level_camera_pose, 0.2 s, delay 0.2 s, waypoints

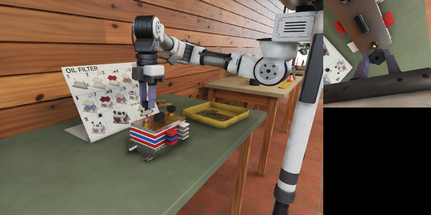R -42 173 624, 0 100 0, 62 0 -79, 35. Base. Camera 346, 0 29 96, 100 -2 0
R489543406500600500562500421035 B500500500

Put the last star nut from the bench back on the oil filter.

R489549407499600500578500437025
